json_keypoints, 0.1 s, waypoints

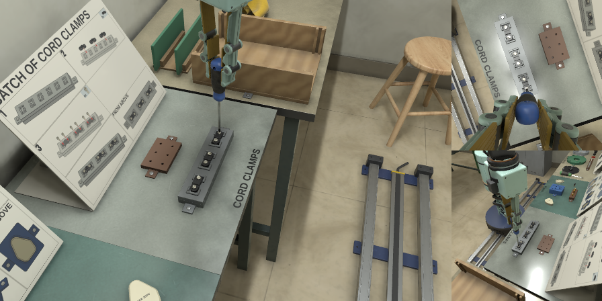R 624 -681 209, 0 0 -100, 89 -45 0, 32. Camera 394 28 726, 21 -67 -71, -96 -29 0
{"arm": {"points": [623.4, -681.3, 329.2, 600.6, -669.7, 209.2, 646.8, -693.1, 209.3]}}

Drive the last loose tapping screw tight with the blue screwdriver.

{"arm": {"points": [623.4, -681.0, 325.1, 616.7, -674.0, 205.0, 630.5, -688.5, 205.1]}}
